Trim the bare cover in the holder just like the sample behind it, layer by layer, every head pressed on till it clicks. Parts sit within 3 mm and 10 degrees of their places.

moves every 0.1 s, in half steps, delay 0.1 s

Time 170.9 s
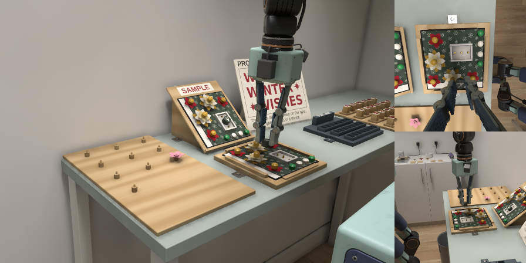C520 R543570446499600500578501437019e543438383

R560532541502546499500
R532532522502532499500
R511528507502520500500
R500514500
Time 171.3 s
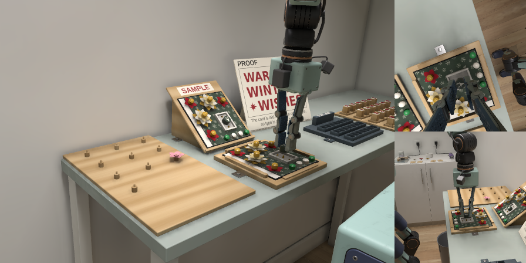C520 R553576454499600500555501417019e545445391

R498504500500502500500
hold
R500500500
hold
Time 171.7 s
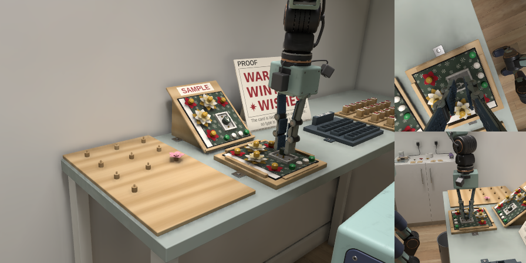C520 R553578454499600501553501415019e544446392

R500502498
R500504498500502500500
R500506500
R500506500
R500506500
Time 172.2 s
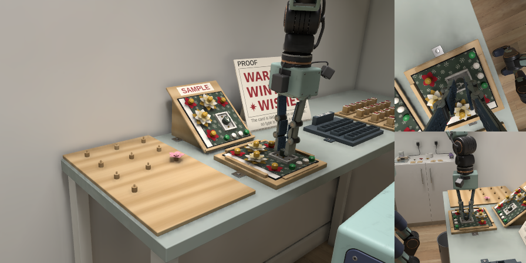C520 R553578454499600501553501415019e544446392

R500506500
R500508500
R500508500
R500500500
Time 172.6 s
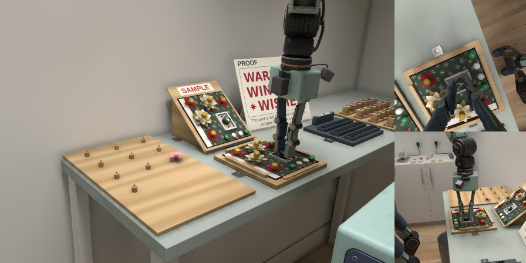C520 R553580453499600501553501415019e544447393

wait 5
R500506500
R500512500
R500516500
R500520500
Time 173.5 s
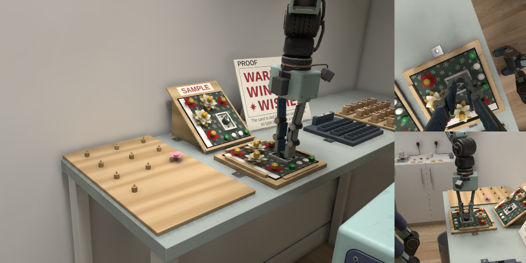C520 R553580453499600501553502415019e544447393

hold
hold
R500510500
R500502500500500500510
hold
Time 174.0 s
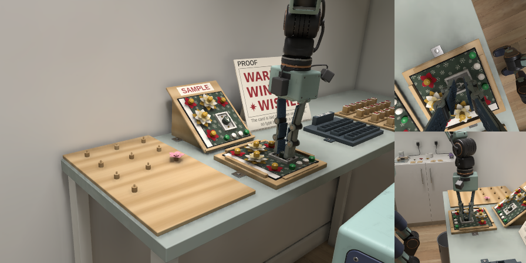C520 R553580454499600501553501415019e544447393

R500500500
hold
hold
R500492500
